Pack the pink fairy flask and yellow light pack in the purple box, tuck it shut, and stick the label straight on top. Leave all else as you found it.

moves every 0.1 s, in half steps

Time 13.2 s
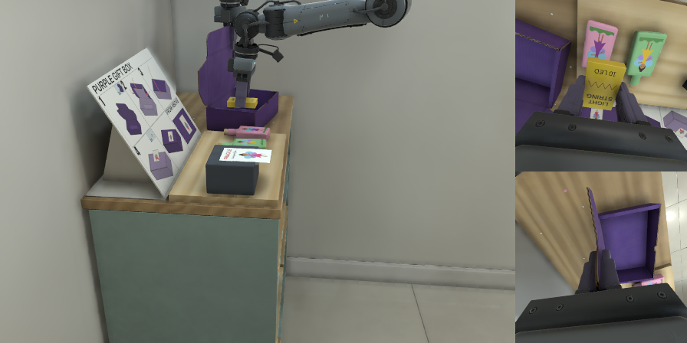C524 R479578672500600500596500471006e567505678 L491602595491600500486499401048e579530562

R480502485500480500503 L491490575502506499500
R495500496500494500510 L494492575502506499500
L498494577500506500500
R500500500500500500519 L497492580501504502500
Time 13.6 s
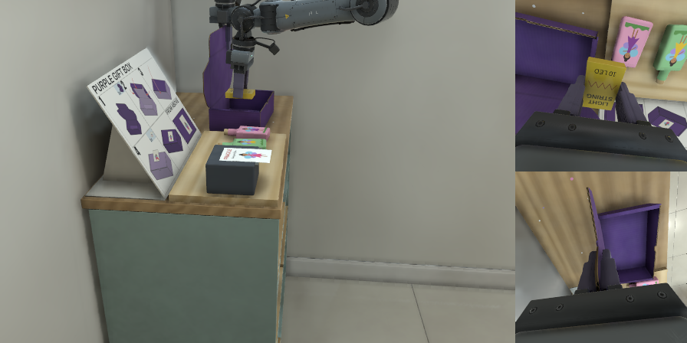C524 R477578671500600500598500480015e563500678 L490600612492600501481499402048e571530567

R500500500 L499492589501504502500
R502496506500500500527 L504494600
R509484538 L506494606
R516470572 L506494606
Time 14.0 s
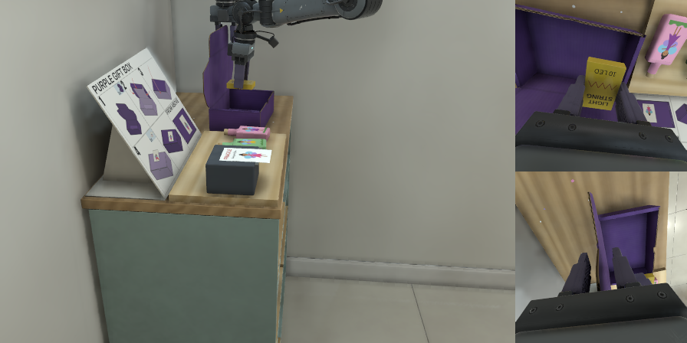C524 R478576674500600500598500480036e564502679 L490598634491600501480499402048e563528577

R520464588 L507494605
R517464581 L507494597
R512478548 L504496558
R503492515 L501498516
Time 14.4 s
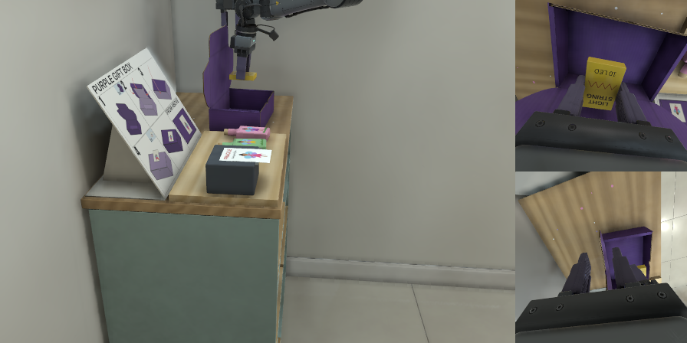C524 R481569690500600500598500480036e569506685 L491597654491600501480500402048e557523590

hold
hold
R500502500
R500512500e502514496 L500510500e500510503
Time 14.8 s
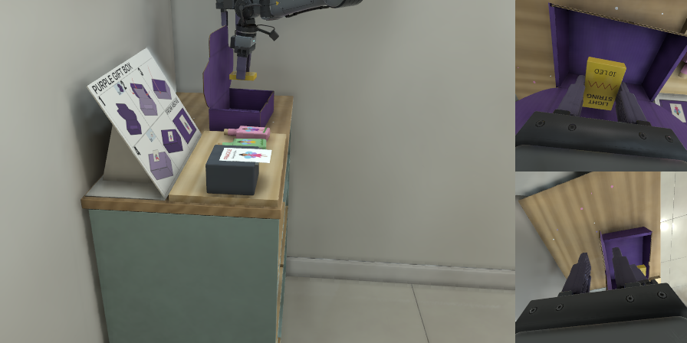C524 R481570690500600500598500480036e568505685 L491597653491600502480500402048e557523590

R500526500e502530496 L500526500e500526503
R502538499e500538500 L500540500e500538503
R500540500e500540500 L499542498e500540500
R500534500e500538500 L500534500e499538498
